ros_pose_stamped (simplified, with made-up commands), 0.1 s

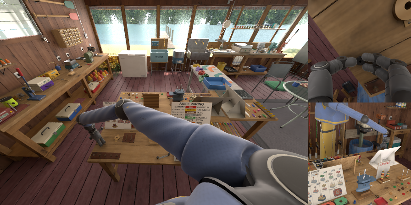R 817 259 -3, 0 0 -100, -83 -55 0, 12, tips 0 -18 157, 15 14 158, -15 18 160. Base. Camera 139 -32 933, 72 -29 -63, -37 -93 0
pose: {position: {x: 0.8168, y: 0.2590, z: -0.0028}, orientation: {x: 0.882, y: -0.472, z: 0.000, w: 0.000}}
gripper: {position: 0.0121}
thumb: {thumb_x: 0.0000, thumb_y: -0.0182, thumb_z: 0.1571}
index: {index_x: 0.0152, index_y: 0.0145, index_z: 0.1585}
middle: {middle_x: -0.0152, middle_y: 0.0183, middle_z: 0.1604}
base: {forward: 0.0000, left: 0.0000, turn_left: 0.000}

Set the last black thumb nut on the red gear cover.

pose: {position: {x: 0.8164, y: 0.2589, z: 0.0007}, orientation: {x: 0.882, y: -0.472, z: 0.001, w: 0.001}}
gripper: {position: 0.0000}
thumb: {thumb_x: 0.0000, thumb_y: -0.0082, thumb_z: 0.1530}
index: {index_x: 0.0152, index_y: 0.0060, index_z: 0.1549}
middle: {middle_x: -0.0152, middle_y: 0.0058, middle_z: 0.1548}
